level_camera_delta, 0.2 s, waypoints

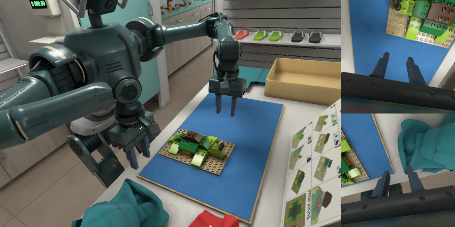R -117 401 425, 1 100 -1, -56 0 -83, 38. L 156 414 647, 1 100 0, -86 1 52, 40. Base. Camera 543, -5 53 85, 100 9 0

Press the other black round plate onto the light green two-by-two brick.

R500500500500500500500 L520491558501500500500 B500500500
